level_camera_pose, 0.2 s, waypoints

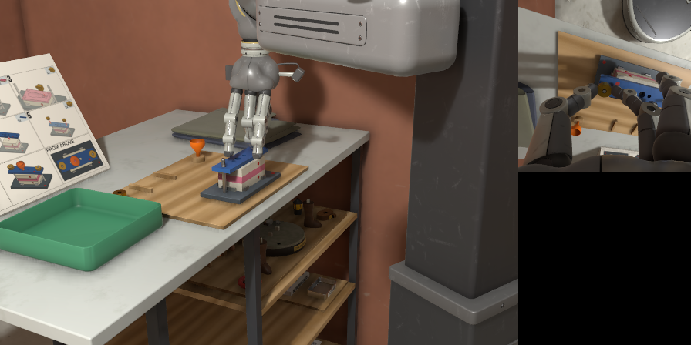R -15 369 1275, -1 100 -2, -29 -2 -96, 21, tips 0 -24 176, 30 95 176, 0 21 178, -30 94 176. Base. Camera 470, -1 33 94, 100 3 0
R496592569499600498471498404021t500500500i500500500m500500500r500500500 B500500500

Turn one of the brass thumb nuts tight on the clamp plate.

R496592569499600498472498404006t500507498m500490497r500501500
